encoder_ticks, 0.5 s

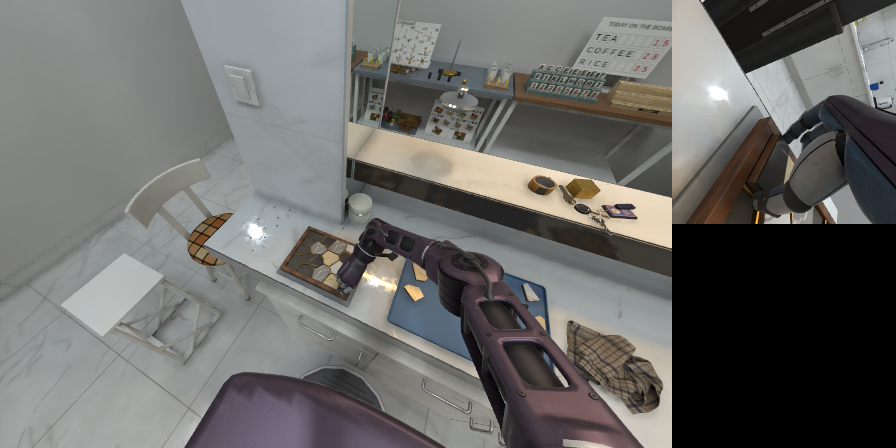R joints 65 -6 -112 45 -50 72 30, 386 121 40, -2 38 -93, -100 0 2, 36, tips 13 6 105, 12 70 106, 5 38 54, -8 35 48, -18 35 44. Torso joints 822. Base. Camera 120 30 687, 56 25 -79, 41 -91 0
2785,1983,774,2559,1478,2873,2393,36,13,6,105,12,70,106,5,38,54,-8,35,48,-18,35,44,822,0,0,2048

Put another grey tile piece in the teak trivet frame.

2785,1983,774,2560,1478,2873,2393,41,13,3,105,12,76,106,5,37,59,-8,34,52,-18,35,47,822,0,0,2048
